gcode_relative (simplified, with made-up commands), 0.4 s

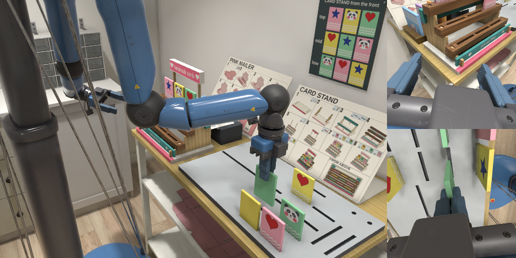R 369 -424 145, 0 0 -100, -100 5 0, 7. L 304 376 119, 65 -71 -25, -76 -62 -19, 94. Base. Camera -253 -914 666, 54 72 -44, 80 -61 -1

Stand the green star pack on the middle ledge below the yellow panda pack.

T1 G91 G1 X-0.3 Y52.0 Z19.9 A-0.1 B0.4 C15.4 S4.4
